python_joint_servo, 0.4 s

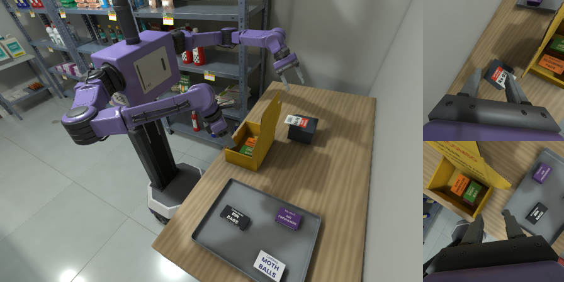R joints 95 47 86 99 65 80 -12, 578 -139 217, 30 24 -92, 67 -74 2, 45. L joints 81 51 107 82 63 67 -60, 699 249 264, 60 -31 -74, -79 -39 -48, 53. Torso joints 815. Base. Camera 859 -629 739, -44 59 -68, 85 52 -10
right.servo_j([1.667, 0.814, 1.506, 1.735, 1.138, 1.404, -0.204])
right.gripper.move(0.045)
left.servo_j([1.412, 0.891, 1.875, 1.440, 1.092, 1.167, -1.052])
left.gripper.move(0.053)
torso.move(0.815)
base.move(0.000, 0.000, 0.000)

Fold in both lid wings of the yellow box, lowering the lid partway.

right.servo_j([1.680, 0.683, 1.545, 1.450, 1.312, 1.509, -0.771])
right.gripper.move(0.039)
left.servo_j([1.527, 0.729, 1.778, 1.200, 1.230, 1.501, -1.409])
left.gripper.move(0.041)
